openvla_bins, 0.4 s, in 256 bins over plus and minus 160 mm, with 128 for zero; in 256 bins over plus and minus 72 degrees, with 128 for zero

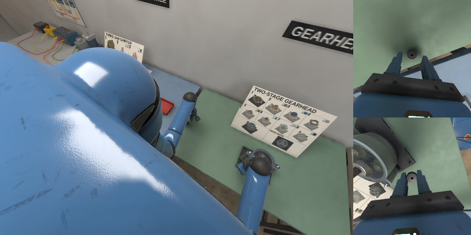R 344 249 745, 12 28 95, -83 55 -6, 27. L 73 19 957, 0 55 84, -92 32 -21, 50. Base. Head 52 57. Camera 852, 0 -55 -84

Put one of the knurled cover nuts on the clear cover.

182 109 95 122 121 85 48 128 128 128 128 128 128 136 128 128 128 128 128
